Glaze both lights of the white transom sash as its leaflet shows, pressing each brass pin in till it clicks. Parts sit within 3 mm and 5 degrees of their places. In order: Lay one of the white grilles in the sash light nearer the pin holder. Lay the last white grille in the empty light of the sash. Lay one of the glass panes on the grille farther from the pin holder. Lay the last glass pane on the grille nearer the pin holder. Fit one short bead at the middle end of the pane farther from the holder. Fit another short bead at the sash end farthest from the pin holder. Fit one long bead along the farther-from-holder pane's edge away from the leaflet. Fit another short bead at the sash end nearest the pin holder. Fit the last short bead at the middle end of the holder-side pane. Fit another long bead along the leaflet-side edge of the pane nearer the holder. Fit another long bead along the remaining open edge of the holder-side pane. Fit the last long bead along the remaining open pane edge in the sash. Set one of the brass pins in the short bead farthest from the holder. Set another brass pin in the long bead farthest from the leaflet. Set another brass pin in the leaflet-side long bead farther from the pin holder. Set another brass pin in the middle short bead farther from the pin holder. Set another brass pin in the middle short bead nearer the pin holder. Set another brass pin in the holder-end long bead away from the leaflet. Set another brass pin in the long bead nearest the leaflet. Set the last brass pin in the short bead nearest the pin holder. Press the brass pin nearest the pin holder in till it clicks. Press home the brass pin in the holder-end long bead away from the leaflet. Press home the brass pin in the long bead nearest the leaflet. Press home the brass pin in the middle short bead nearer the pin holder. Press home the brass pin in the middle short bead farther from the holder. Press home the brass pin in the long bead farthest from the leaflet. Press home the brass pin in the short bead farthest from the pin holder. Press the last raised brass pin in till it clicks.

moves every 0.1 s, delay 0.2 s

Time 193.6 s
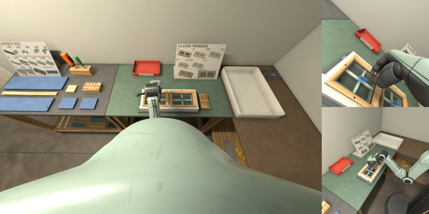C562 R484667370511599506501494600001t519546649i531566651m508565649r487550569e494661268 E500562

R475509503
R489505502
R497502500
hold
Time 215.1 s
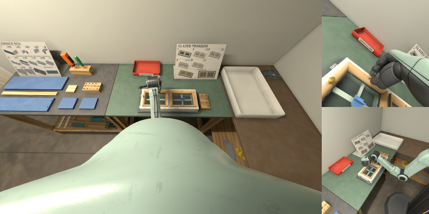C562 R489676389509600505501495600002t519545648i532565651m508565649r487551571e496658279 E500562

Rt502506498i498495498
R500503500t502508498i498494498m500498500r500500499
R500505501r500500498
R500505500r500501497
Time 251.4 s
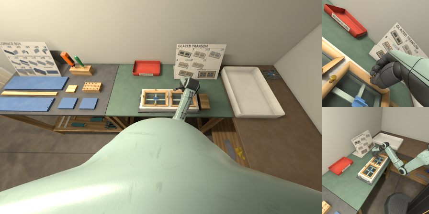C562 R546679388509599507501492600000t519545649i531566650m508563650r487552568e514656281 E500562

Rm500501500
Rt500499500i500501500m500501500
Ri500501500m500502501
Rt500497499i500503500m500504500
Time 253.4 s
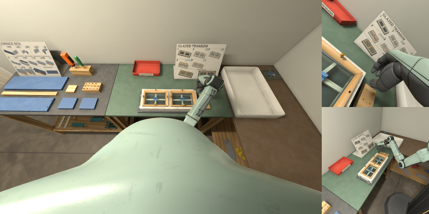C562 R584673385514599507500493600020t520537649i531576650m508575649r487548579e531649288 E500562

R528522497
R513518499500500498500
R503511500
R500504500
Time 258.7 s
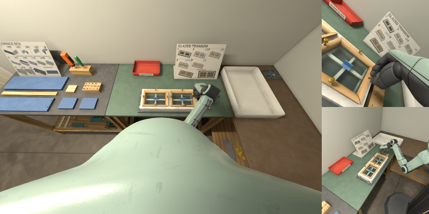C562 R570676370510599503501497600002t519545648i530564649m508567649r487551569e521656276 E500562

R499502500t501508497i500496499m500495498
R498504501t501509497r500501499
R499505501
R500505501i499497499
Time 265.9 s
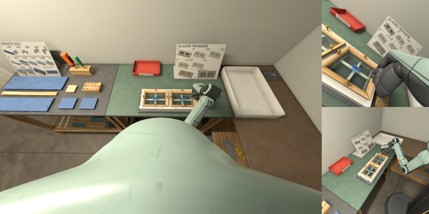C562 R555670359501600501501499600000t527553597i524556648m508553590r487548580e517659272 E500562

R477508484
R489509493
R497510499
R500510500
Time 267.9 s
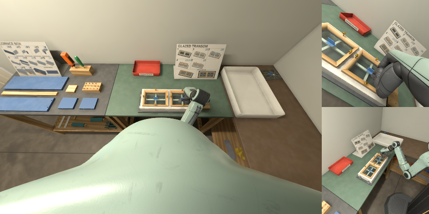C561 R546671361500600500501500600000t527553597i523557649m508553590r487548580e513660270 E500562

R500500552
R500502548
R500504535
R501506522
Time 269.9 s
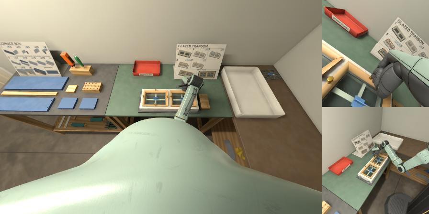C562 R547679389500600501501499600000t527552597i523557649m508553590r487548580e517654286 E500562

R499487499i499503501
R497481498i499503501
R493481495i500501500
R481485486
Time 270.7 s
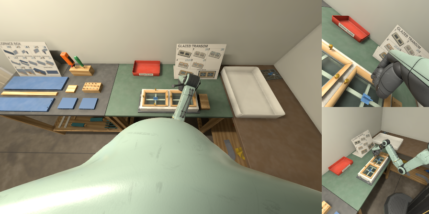C562 R534670379500600501501499600000t527552597i523556648m508553590r487548580e511657280 E500562

R476507483
R488509492
R496510498
R499510501
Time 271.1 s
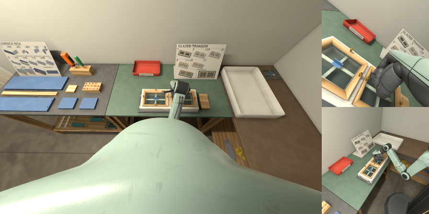C562 R522672372501600501501499600000t527552597i523556648m508553590r487548580e506660271 E500562

R500509500
R500508500
R500509500
R500513499
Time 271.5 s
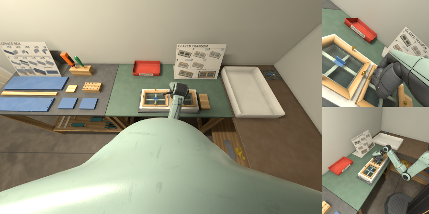C562 R522676372500600501501499600000t527552597i524555648m508553590r487548580e505661269 E500562

R500516499i499503501
R501516499
hold
hold
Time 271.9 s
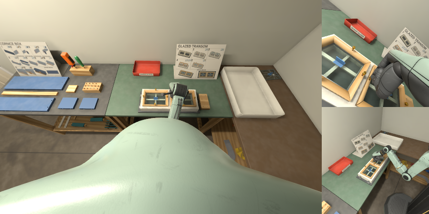C561 R522677373500600502501498600000t527551597i524554648m508553590r487548580e506661270 E500562

hold
Ri499505502
R499505499
R499497499i499507502
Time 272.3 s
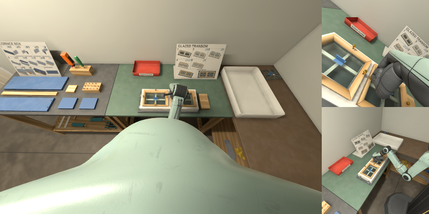C561 R522679372500600501501499600000t527552597i524555648m508553590r487548580e505661268 E500562

R499486500
R495478501
R488478499i500498499
R483489499i500497499
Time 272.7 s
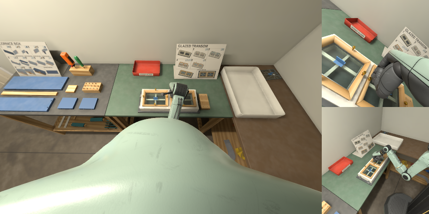C562 R520672371500600500501500600000t527553597i523561650m508553590r487548580e505660270 E500562

R481503500
R487510500i500499500
R495510500
R499509500
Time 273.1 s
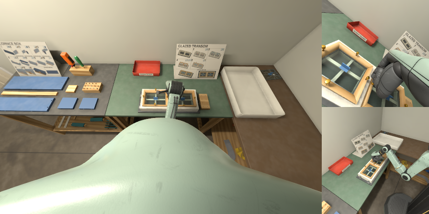C562 R514673371500600500501500600000t527553597i523558649m508553590r487548580e504661270 E500562

R500509499
R500509500
R500510500i500498499
R500513499
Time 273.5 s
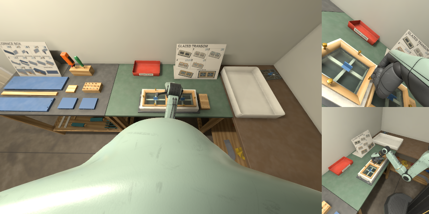C562 R514676372500600501501499600000t527553597i523557649m508553590r487548580e503661268 E500562

R501515499i500499500
R501514498i500502501
hold
Ri499506502
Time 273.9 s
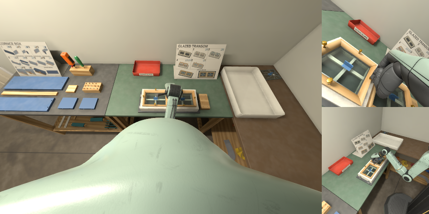C562 R514679372500600501501499600000t527552597i524552647m508553590r487548580e503661267 E500562

R500505500i499504501
Ri499505502
R501497501
R501487500
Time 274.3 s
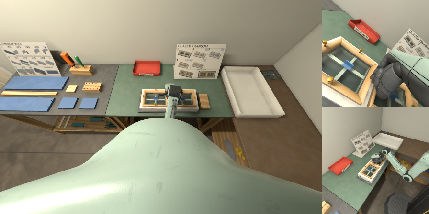C561 R514679372500600501501499600000t527551597i524553647m508553590r487548580e503661267 E500562

R498481499i499504501
R493481495i500501500
R481486486
R468491477
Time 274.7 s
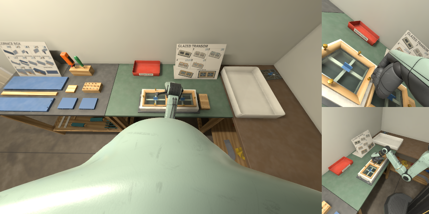C562 R513672370500600500501500600000t527552597i523557649m508553590r487548580e503661268 E500562

R459496471
R456501469
R464505474
R476507482
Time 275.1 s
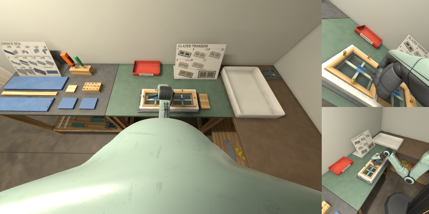C562 R496670359501600501501499600000t527552597i524556648m508553590r487548580e499663258 E500562

R488509492
R496510499
R499509501
R500509501
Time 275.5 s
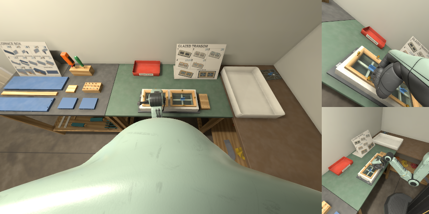C562 R489674354500600500501500600000t527552597i524556648m508553590r487548580e499663252 E500562

R500509500
R500509499
R501512499
R501515499i499503501
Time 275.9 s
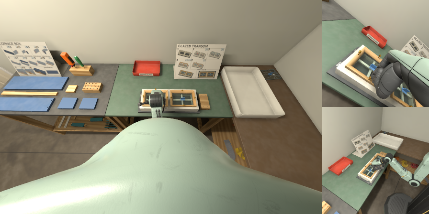C561 R489676355500600501501499600000t527552597i524555648m508553590r487548580e499663251 E500562

R501515499i499503501
R501514498
Ri499504501
hold
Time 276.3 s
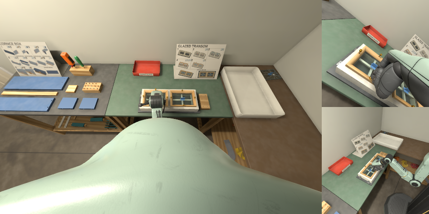C562 R489679355500600501501499600000t527552597i524555648m508553590r487548580e499663249 E500562

R500505499
R500497500i499505502
R500488500
R498481502
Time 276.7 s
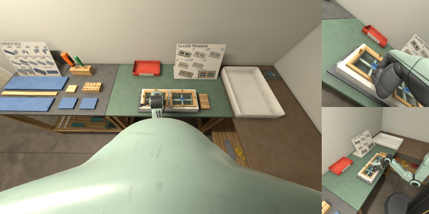C562 R489678354500600500501500600000t527552597i523557649m508553590r487548580e499663249 E500562

R494481505i500501500
R482485514i500499500
R468491523
R460497530
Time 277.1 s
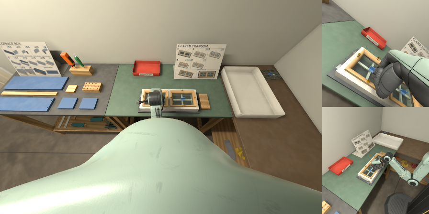C561 R485671358500600500501500600000t527552597i523557649m508553590r487548580e498663257 E500562

R457501532
R464503526
R476506517
R488508509
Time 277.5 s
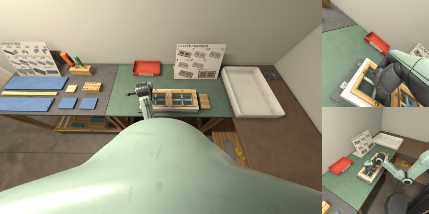C562 R468671371501600499501501600000t527553597i523557649m508553590r487548580e493660271 E500562

R497509504
R500509501
R500509500
R500509499
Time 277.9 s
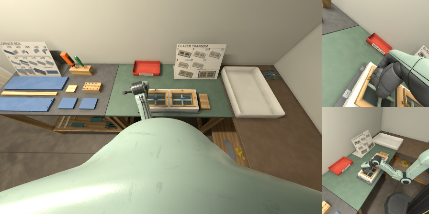C562 R466674373500600500501500600000t527553597i523558649m508553590r487548580e491660271 E500562

R500510499
R501513499i500501500
R501515499i499503501
R501515499i499505502
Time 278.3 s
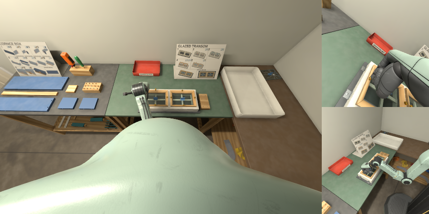C561 R465677374500600501501499600000t527553597i524553647m508553590r487548580e492660271 E500562

Ri499508503
Ri498509503
hold
Ri499506502
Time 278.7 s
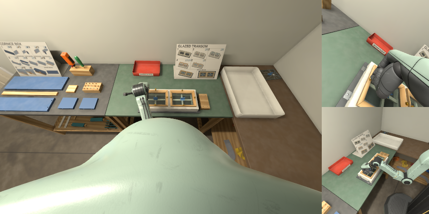C561 R465678373499600501501499600000t527552597i524555648m508553590r487548580e492661270 E500562

R501505499
R501497499i499507502
R501488500i499507502
R503482503i499502501
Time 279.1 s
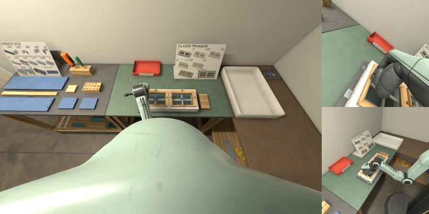C561 R466678373500600500501500600000t527552597i523559649m508553590r487548580e492661270 E500562

R507481505i499500500
R518485513i500498500
R532491522
R541497529
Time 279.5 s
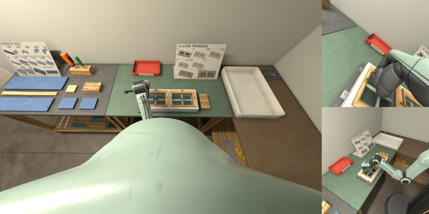C561 R470671376500600500501500600000t527553597i523559649m508553590r487548580e492659275 E500562

R544501531i500499500
R536504525i500500501
R524506516i500499500
R512508508i500499500
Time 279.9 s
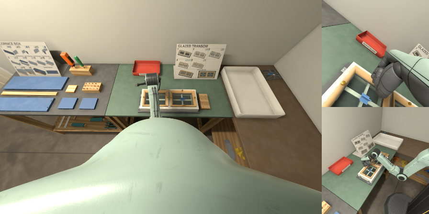C562 R488671388500600499501501600000t527553597i523558649m508553590r487548580e496657283 E500562

R503509503
R500509500
R500509499i500501500
R500509500
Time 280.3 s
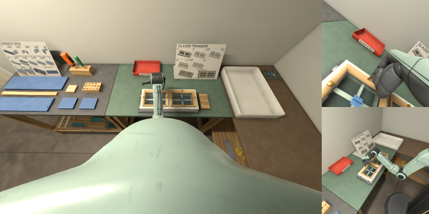C562 R490675390500600500501500600000t527552597i523557649m508553590r487548580e498657283 E500562

R500509500
R500512499
R500514499
R500514499
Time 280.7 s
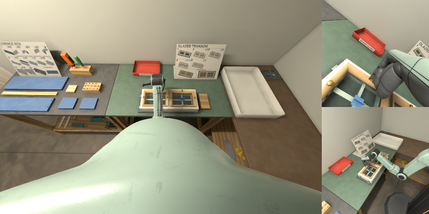C561 R490677390500600501501499600000t527552597i524555648m508553590r487548580e498657283 E500562

hold
Ri499504501
hold
R500505499i499505502
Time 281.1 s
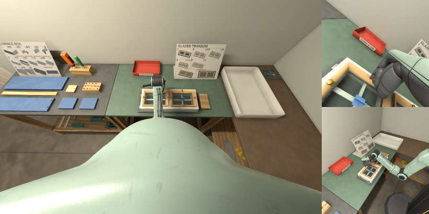C561 R490679390500600501501499600000t527552597i524555648m508553590r487548580e498657281 E500562

R500499499
R500490499i499505502
R500474499i499504501
R500460497i500499500
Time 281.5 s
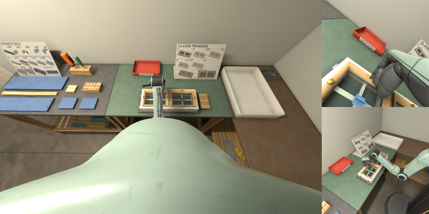C562 R490677389500600500501500600000t527552597i523559649m508553590r487548580e498657282 E500562

R501459491
R501465485
R501479484
R501494487
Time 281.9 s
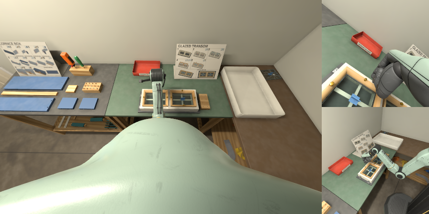C562 R490661386500600501501499600000t527553597i523558649m508553590r487548580e497655286 E500562

R500502492
hold
R500500500
hold
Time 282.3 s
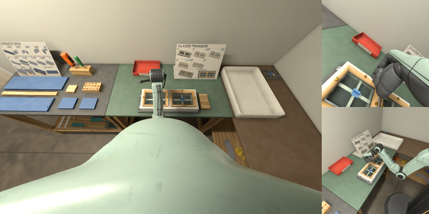C562 R490659382500600500501500600000t527553597i523558649m508553590r487548580e497656285 E500562

hold
Rt500501506i499507502m500500503
Rt498496527i500527505m499503520
Rt495471548i500549504m498522545
Rt493443544i505549500m500560554
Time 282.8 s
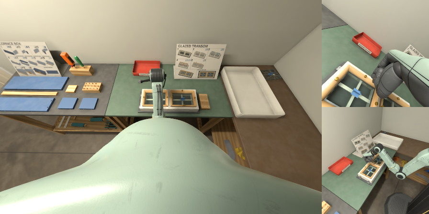C562 R490659382500600500501500600000t527553600i522562650m508553592r487548580e497656285 E500562

Rt495441523i507538496m501562538
Rt498464504i507522496m502542513
Rt499484497m501522500
hold
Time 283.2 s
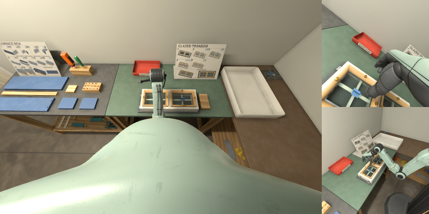C562 R490659382500600500501500600100t520496650i528619651m507611651r487548580e497656285 E500562

hold
hold
hold
hold
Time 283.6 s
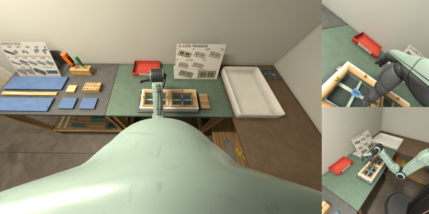C562 R490659382500600500501500600115t520487647i530624650m508625650r487548580e497656285 E500562

hold
hold
hold
hold
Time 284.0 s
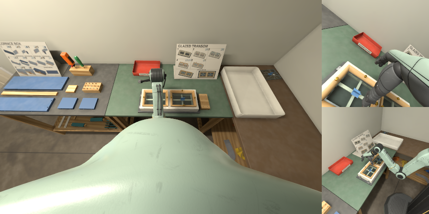C562 R490659382500600500501500600115t520487647i530624650m508625650r487548580e497656285 E500562

hold
hold
hold
hold
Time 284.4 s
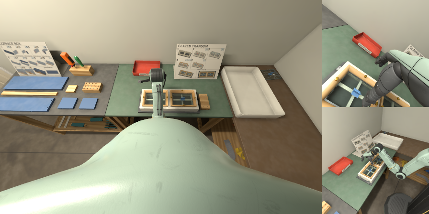C562 R490659382500600500501500600115t520487647i530624650m508625650r487548580e497656285 E500562

done
